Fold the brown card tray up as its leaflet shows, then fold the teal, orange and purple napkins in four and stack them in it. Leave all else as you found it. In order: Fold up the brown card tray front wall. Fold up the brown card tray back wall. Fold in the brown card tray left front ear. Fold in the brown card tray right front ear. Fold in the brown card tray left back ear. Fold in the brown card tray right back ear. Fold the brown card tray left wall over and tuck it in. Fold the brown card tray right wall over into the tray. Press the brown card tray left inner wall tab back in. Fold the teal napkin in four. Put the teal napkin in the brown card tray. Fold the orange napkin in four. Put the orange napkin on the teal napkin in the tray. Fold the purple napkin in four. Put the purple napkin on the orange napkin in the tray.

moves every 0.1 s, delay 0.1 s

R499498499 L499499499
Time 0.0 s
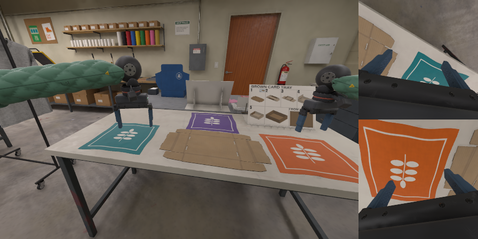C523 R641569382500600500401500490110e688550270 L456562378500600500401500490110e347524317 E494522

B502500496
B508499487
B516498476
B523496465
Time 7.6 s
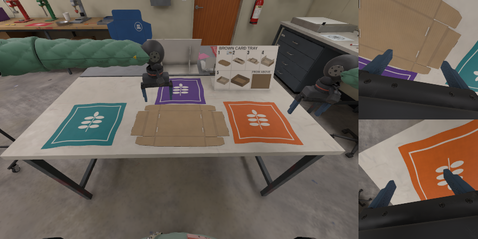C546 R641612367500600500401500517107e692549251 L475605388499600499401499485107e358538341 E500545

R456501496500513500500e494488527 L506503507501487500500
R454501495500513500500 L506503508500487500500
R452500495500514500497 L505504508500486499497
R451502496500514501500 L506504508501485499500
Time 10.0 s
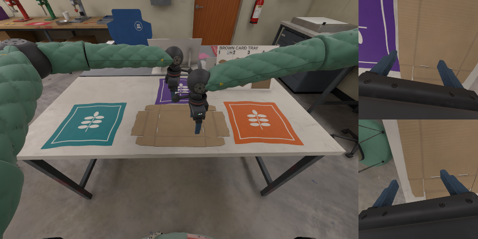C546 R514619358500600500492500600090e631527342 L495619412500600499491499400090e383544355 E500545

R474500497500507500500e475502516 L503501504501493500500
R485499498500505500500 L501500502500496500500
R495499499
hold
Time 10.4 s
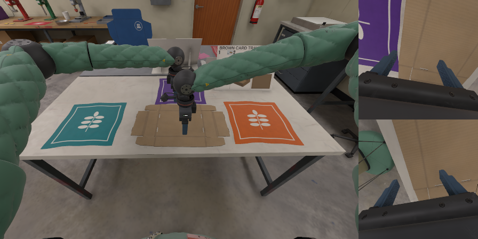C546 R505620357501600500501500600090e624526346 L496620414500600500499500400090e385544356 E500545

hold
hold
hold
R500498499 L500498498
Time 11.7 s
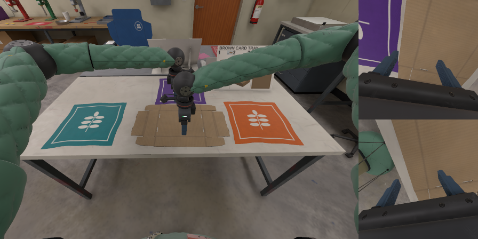C546 R505622357500600500501500600075e624527347 L496621414500600499499499400078e385545356 E500545

R497519498500500501490 L500513504499500500492
R497522498 L500515504499500500500
R497523498500500500490 L500516505499500500491
R496523498e491515507 L500516506499500500500
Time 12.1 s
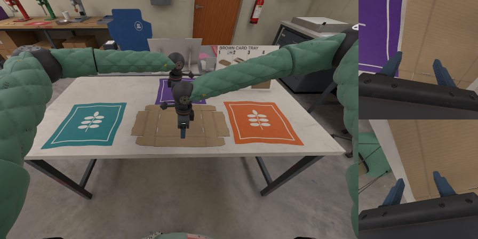C546 R504633357500600500501500600055e622535349 L496629417500600497499497400061e387550357 E500545

R496522499501499500491 L500516505499500500491
R497520499 L499516504499500500500
R497518498500500500494 L500514505499500500493e511510504
R497515498 L501513505499500500500
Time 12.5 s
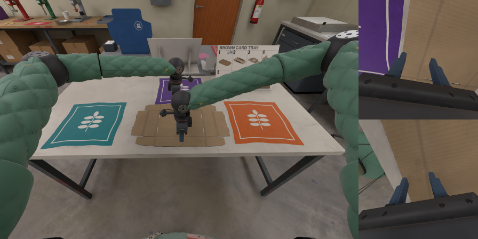C546 R502643357500600500501500600040e619540352 L496637419500600495499495400045e390554358 E500545

R498511499 L500512503499500500495
R500508498 L499511502
R500503499 L499506502
hold
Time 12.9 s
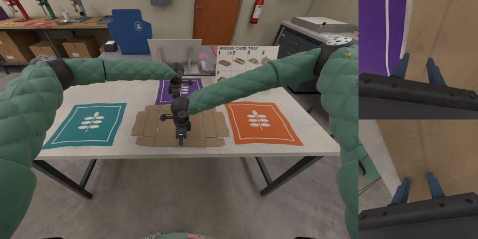C546 R502647357500600500501500600040e617543352 L496642421500600494499494400040e391557359 E500545

L500499499
hold
R500499499
R500500499
R500501499
R499503499
R499504499 L500499499499500500500
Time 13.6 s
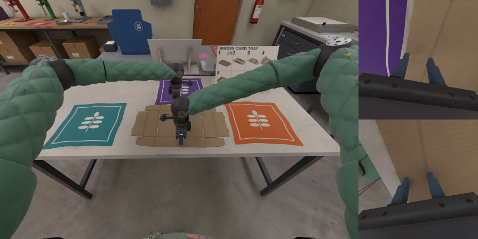C546 R502648357500600500501500600040e617543352 L496643421500600494499494400040e392557359 E500545

R500505499
hold
hold
R500503499
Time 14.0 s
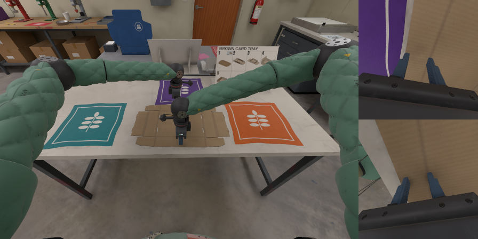C546 R502648357500600500501500600040e617543353 L496643422500600493499493400040e392557359 E500545

R499501499
R498501498
R496501497
R494501496
R492501495
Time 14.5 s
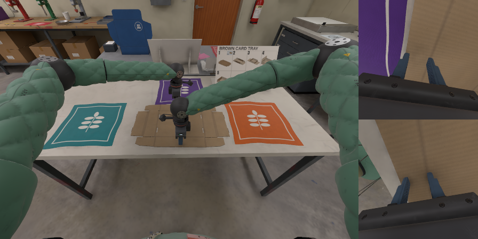C546 R501648357500600500501500600040e617543353 L496643421500600493499493400040e392557359 E500545

R492501495
R492501495
R492501495
R492501496
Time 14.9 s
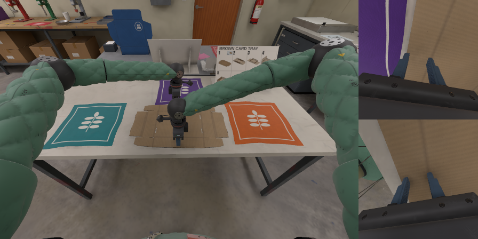C546 R498648355500600500501500600040e613544354 L496643421500600493499493400040e392557359 E500545

R493501496 L500498499
R495501497
R497501497
hold
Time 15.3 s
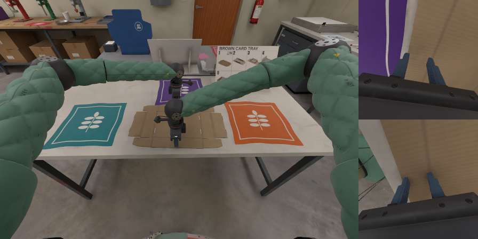C546 R496648354500600500501500600040e612544355 L496643421500600493499493400040e392557359 E500545

hold
hold
R500497498 L500500500
R501494497 L501501501
R503494495502501501500 L502501501500501500500
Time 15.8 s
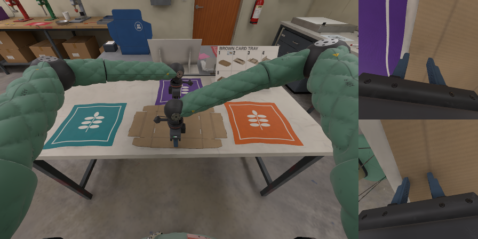C546 R496647354500600500501500600040e612544355 L496643422500600493499493400040e392557359 E500545

R505496493504501501500e502496498 L503501501
R505497493504501500500e501496499 L502501501
R504497493504501500500e502501499 L502501501499501499500
R505498493503501500500 L502502501
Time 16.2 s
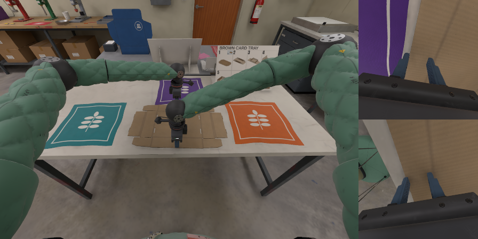C546 R497645351499600504502496600040e613541354 L497643422500600493498493400040e393558360 E500545

R505499493503501500500 L502503501
R503501495 L501502500
R500502497 L500502499
R499502498 L500503499
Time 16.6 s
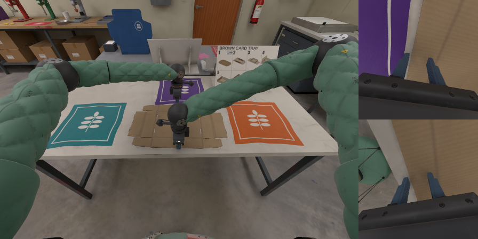C546 R499645349499600509503491600040e614541354 L498645423500600492497492400040e394559360 E500545

R500503499 L500503499
R500503499 L500502499
R500502499 L499501499
L499500499
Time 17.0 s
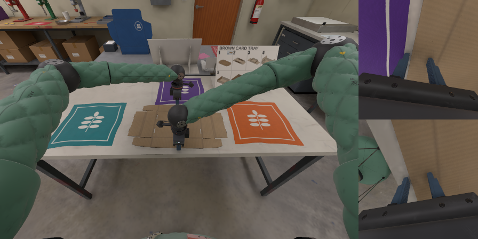C546 R499647349499600508503492600040e614542354 L498647423500600492497492400040e395560360 E500545

hold
hold
R500500500501500500500 L500499498
R500500501 L500499497
R499500502 L500498496
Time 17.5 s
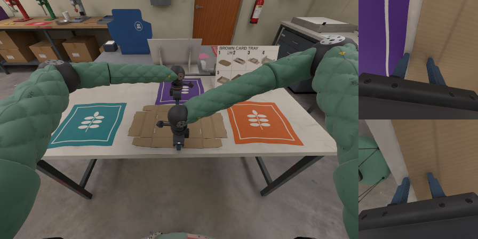C546 R499647349499600509503491600040e614542354 L498647423500600492497492400040e395560360 E500545

R499500503 L500498496
R500500503 L500498496
R500500503 L500499496
hold
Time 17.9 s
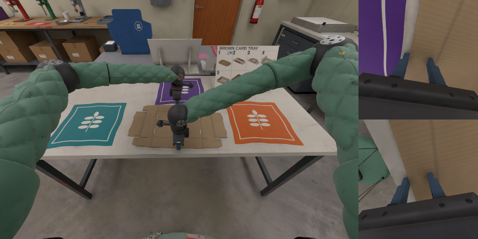C546 R499647350499600508503492600041e614542354 L498647422500600492497492400041e394560360 E500545

hold
R500499502 L501497497
R500497502 L501496497499500500500
R500496502502500500500 L500495497
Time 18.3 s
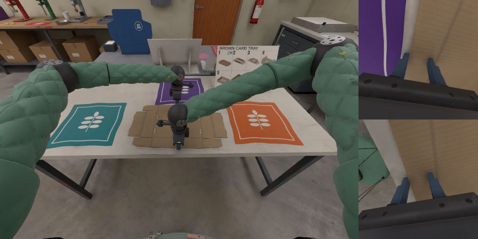C546 R499647350499600508503492600041e614542354 L498647422500600492497492400041e394560360 E500545

R500494501 L500494496498500500500
R499493501502500500500 L501494496
R499493502 L501494496
R500493502502500500500 L501493495498500500500
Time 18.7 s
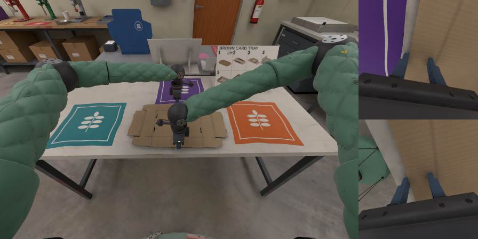C546 R499645350500600509503491600042e614541354 L498645422500600491498491400041e394559360 E500545

R500492503503500500500 L501492495
R500491504 L501492494497501500500
R500491504503500500500 L501492493
R500491505 L501492493497500500500
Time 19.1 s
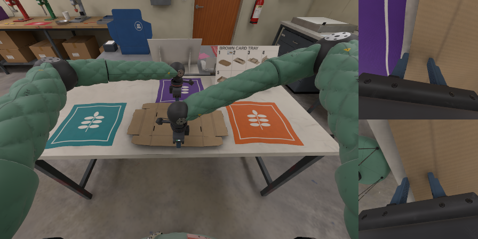C546 R499643350500599510503490599043e615540353 L498642422500599490497490401043e394558360 E500545

R500490507503501500500e500495499 L501492492
R500490508504501500500e500494499 L501492490497500500500
R500491509504500500506e501495499 L501493489496500500507
R500491511 L502493488
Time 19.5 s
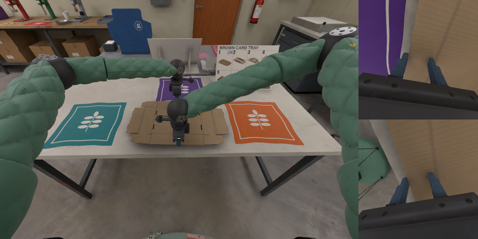C546 R499639350500599511502489599045e615536353 L497638421500599490498490401045e393556359 E500545

R500491513505501500500 L502494486495501500500
R500491514506501500500 L502494485494501500500
R499491516 L502495483493500500490
R499491518507501500490 L502497481493501500492
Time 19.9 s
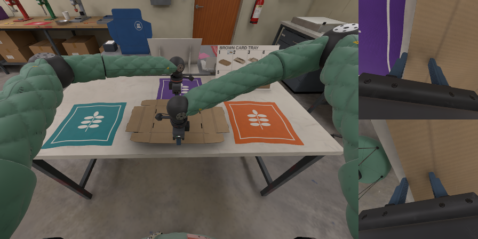C546 R499636351500599511502489599047e615535353 L497635421500599489498489401048e392555359 E500545

R500491520508501500492 L502498480493501500500e506503502
L503500479e506505502
R500496520508501501500
hold
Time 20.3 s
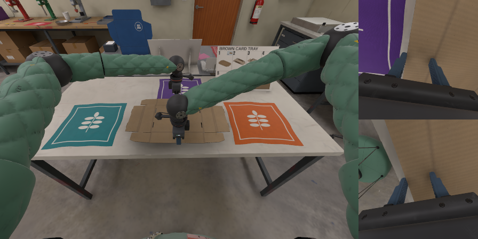C546 R499636351500599511502489599050e615534353 L497634420501600490498490401050e391553359 E500545

R499496520
hold
hold
hold
hold
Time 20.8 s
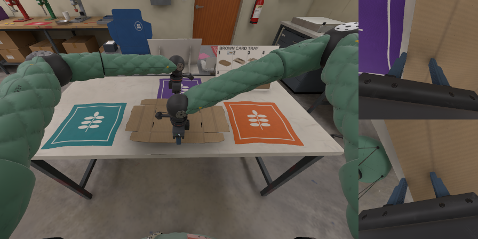C546 R499635351500599511502489599052e615534352 L497633420500600490498490401050e391553359 E500545

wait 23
R500497518 L503504481
R500497515507501500500 L503504484493501500500
R500498512506501500500 L503505488494501500500
R499500510506501501500 L503506490
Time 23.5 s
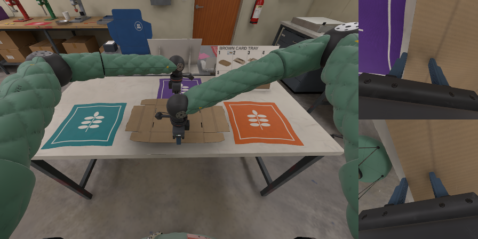C546 R499635351500599510502490599047e615534352 L497634421501600491498491400047e392553359 E500545

R499502508505501501500 L502507491495501501500
R500503506504501500500 L502508493497501500500
R500504504503501500500 L502508495497500500500
R500505503502500500500 L501508495498500500500
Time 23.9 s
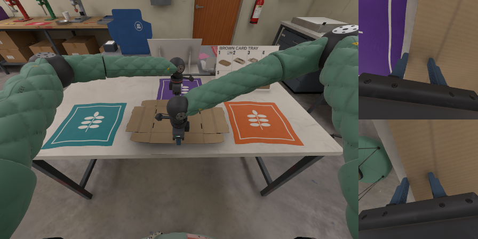C546 R499637350500600510503490599043e615535353 L497637421500600491497491400043e392554359 E500545

R500505503501500500500 L501507495499500500500
R500505503499500500500 L501506495501500500500
R500504503496500500500 L501505495504500500500
R500503503495500500500 L501504495505500500500
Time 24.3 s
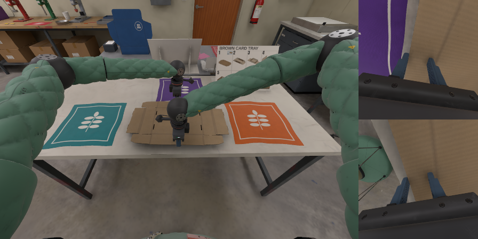C546 R499640350500600506502494600042e615538353 L498640422500600494497494400042e393556359 E500545

R500502504495501500500 L501503495505500500500
R500501504495501500500 L500502495505500500500
R500500504495500500500e501506500 L500501495505500500500
R500500504496500500500e498503501 L500501494504500500500
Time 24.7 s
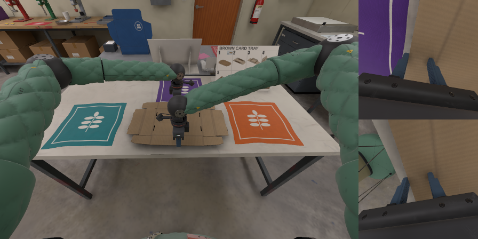C546 R499642350500600494503506600042e616541353 L498641422501600506498506400042e390555358 E500545

R500499503497500500500e498503501 L501500494503500500500
Re501505500
L501500494
R500498504 L501499495499501501500
